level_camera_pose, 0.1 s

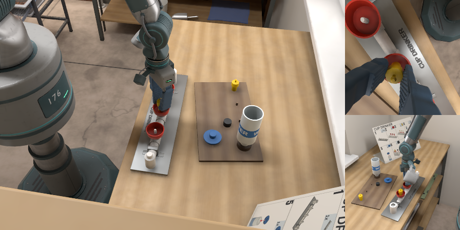R -42 699 678, -1 100 -1, -53 0 85, 24. Base. Camera 795, 0 75 66, 100 0 0
R489675420499600499447500585024 B500500500

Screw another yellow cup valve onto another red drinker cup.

R491675420501600499495501600000
